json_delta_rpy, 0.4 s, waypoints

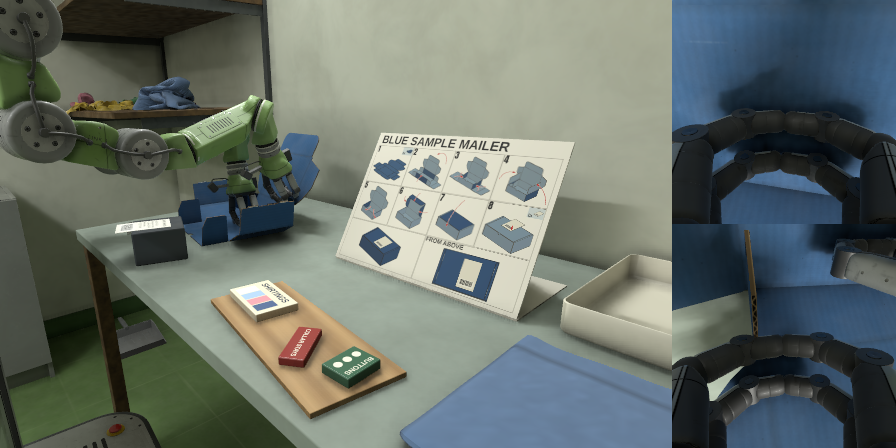R 623 -69 879, 36 18 -92, 0 98 19, 0, tips 19 -6 129, 18 4 130, -18 5 131, -18 -6 131. L 547 26 799, 1 -16 -99, 8 98 -16, 0, tips 19 6 128, 18 -6 130, -18 -8 131, -18 4 129. Base. Camera 27 -1114 1141, 57 78 -27, 80 -60 -2

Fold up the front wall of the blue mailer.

{"right": {"position": {"x": -43.4, "y": 2.6, "z": -13.1}, "rotation": {"roll": 0.0, "pitch": -2.1, "yaw": -0.4}, "thumb": {"thumb_x": -0.5, "thumb_y": 12.1, "thumb_z": -9.5}, "index": {"index_x": 0.0, "index_y": -21.1, "index_z": -16.3}, "middle": {"middle_x": 0.0, "middle_y": -22.9, "middle_z": -18.2}, "ring": {"ring_x": 0.0, "ring_y": 23.0, "ring_z": -18.2}}, "left": {"position": {"x": -3.9, "y": 0.2, "z": -21.1}, "rotation": {"roll": -0.7, "pitch": 1.1, "yaw": -0.2}, "thumb": {"thumb_x": 0.0, "thumb_y": -12.1, "thumb_z": -7.6}, "index": {"index_x": 0.0, "index_y": 21.3, "index_z": -15.6}, "middle": {"middle_x": 0.0, "middle_y": 22.4, "middle_z": -16.7}, "ring": {"ring_x": 0.0, "ring_y": -19.2, "ring_z": -14.8}}, "base": {"forward": -0.1, "left": 0.0, "turn_left": 0.0}}
